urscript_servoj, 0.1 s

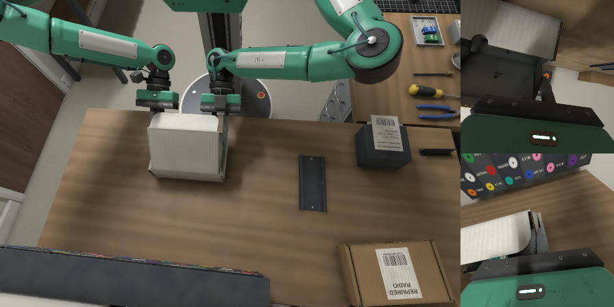R joints 100 22 -132 131 -162 89 134, 539 -103 105, 87 -2 -50, -6 -100 -5, 2. L joints 86 26 -118 129 9 -97 120, 541 84 106, 90 3 -44, -5 100 -5, 16. Torso joints 629. Base. Camera 857 179 752, -38 -9 -92, -10 99 -5
servoj([1.7524, 0.3888, -2.2962, 2.2786, -2.8358, 1.5612, 2.3334]) # right
rq_move(251) # right
servoj([1.5078, 0.4589, -2.0678, 2.2465, 0.1499, -1.6940, 2.0967]) # left
rq_move(218) # left
set_torso([0.629])
set_base([0.000, 0.000, 0.0000])

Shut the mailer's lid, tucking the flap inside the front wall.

servoj([1.7522, 0.3899, -2.2947, 2.2783, -2.8315, 1.5593, 2.3340]) # right
rq_move(255) # right
servoj([1.5042, 0.4542, -2.0564, 2.2860, 0.1554, -1.7398, 2.0962]) # left
set_base([0.000, 0.000, -0.0003])
